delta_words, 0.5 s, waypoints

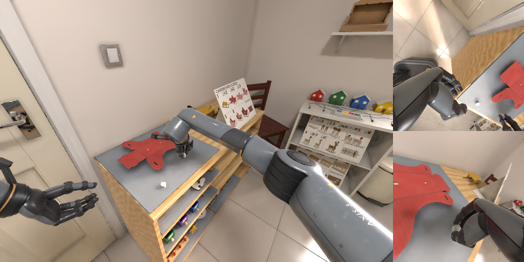R -63 458 545, -1 100 2, 24 -2 97, 14, tips 17 32 124, 25 62 125, 6 62 125, -13 40 65. L -307 381 279, 73 27 63, 20 -96 18, 29, tips 16 -24 124, 26 -70 125, 6 -69 125, -13 -40 67. Base. Head 4 32. Camera 518, 0 52 85, 100 0 0

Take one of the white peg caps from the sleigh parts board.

R right 68 up 31 near 87 tipaway 7 cw 13 tipleft 4 close 14t502517494i499492497m500492497r500500495 L right 1 tipleft 1 open 1t500500500i500500500m500500500r500500500
